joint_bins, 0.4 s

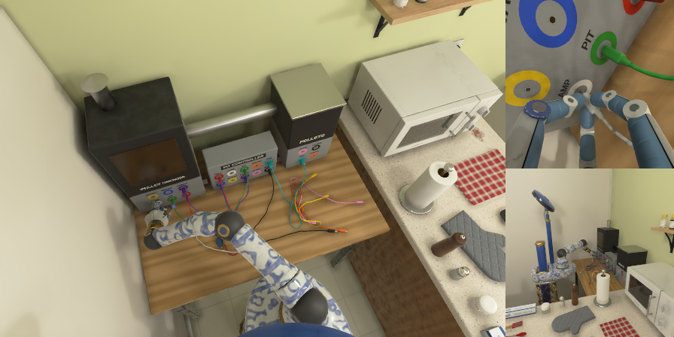R joints -23 74 47 70 -114 61 -70, 643 416 58, 76 -2 -64, -64 3 -77, 9, tips 0 -15 147, 12 3 146, -10 2 145. Torso joints 587. Base. Camera 9 180 1335, 47 -15 -87, -32 -95 -1

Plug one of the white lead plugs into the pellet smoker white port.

128 129 128 125 129 126 125 0 128 128 128 128 128 128 128 128 128 128 128 128 128
